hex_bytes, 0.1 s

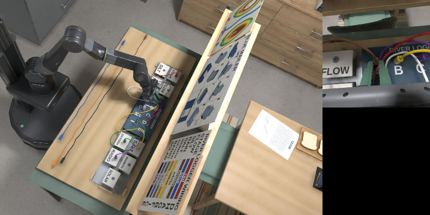R 230 1592 757, 52 82 -24, -43 0 -90, 11. Base. Camera 1667, 14 90 40, 99 -16 0

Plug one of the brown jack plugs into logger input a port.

800800800800800800BAE800800800
